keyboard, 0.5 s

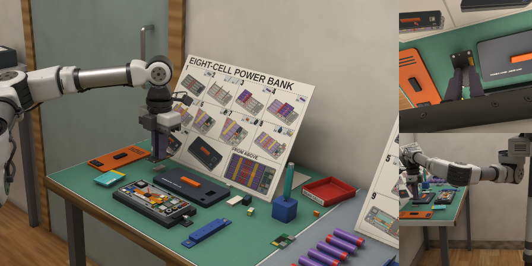R -87 560 1218, 0 100 0, 74 -1 -67, 13. Base. Camera 1466, 1 38 92, 100 -3 0

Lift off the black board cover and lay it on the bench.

> f27 w8 z15
